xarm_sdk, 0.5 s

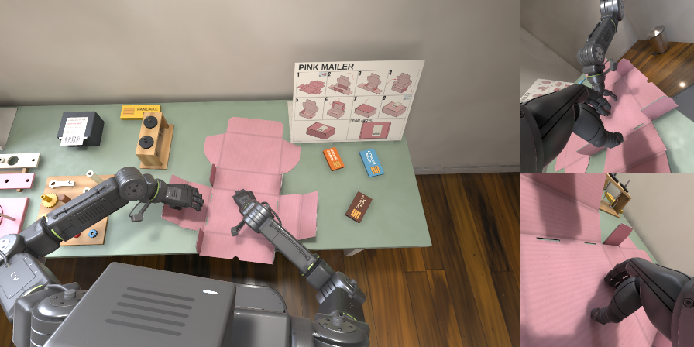R 432 4 15, 1 0 -100, 83 56 1, 50, tips 12 8 104, 18 70 105, 3 71 105, -11 71 102, -23 73 92. L 377 151 150, 2 -7 -100, -9 99 -8, 43, tips 13 -11 105, 18 -67 105, 3 -65 105, -11 -66 102, -23 -64 92. Base. Camera 133 -88 1042, 39 4 -92, 10 -99 0
right.set_servo_cartesian([432.5, 4.0, 14.6, 179.5, 0.2, 124.3])
right.set_gripper_position(528)
right.move_thumb(12.4, 7.9, 104.1)
right.move_index(17.6, 70.3, 105.1)
right.move_middle(3.3, 70.7, 105.1)
right.move_ring(-10.6, 71.1, 102.3)
right.move_little(-23.4, 72.9, 92.0)
left.set_servo_cartesian([377.1, 151.1, 149.5, -175.7, 0.5, -175.0])
left.set_gripper_position(450)
left.move_thumb(12.7, -11.0, 104.7)
left.move_index(17.8, -67.1, 105.5)
left.move_middle(3.2, -65.3, 105.2)
left.move_ring(-10.6, -65.6, 102.3)
left.move_little(-23.1, -64.3, 91.7)
base.move(0.0, 0.0, 0.0)

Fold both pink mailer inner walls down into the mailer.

right.set_servo_cartesian([431.4, 2.2, 1.6, 180.0, 0.2, 123.9])
right.set_gripper_position(527)
right.move_thumb(18.3, 11.9, 104.3)
right.move_index(17.1, 70.4, 105.1)
right.move_middle(1.4, 77.6, 107.1)
right.move_ring(-10.6, 71.7, 102.3)
right.move_little(-23.4, 73.3, 91.7)
left.set_servo_cartesian([314.1, 124.0, 128.3, -179.7, 0.2, -178.6])
left.set_gripper_position(208)
left.move_thumb(13.7, -28.7, 101.7)
left.move_index(17.8, -53.7, 103.5)
left.move_middle(3.3, -57.3, 104.2)
left.move_ring(-10.6, -60.6, 102.3)
left.move_little(-23.1, -62.3, 91.7)
base.move(0.0, 0.1, 0.0)
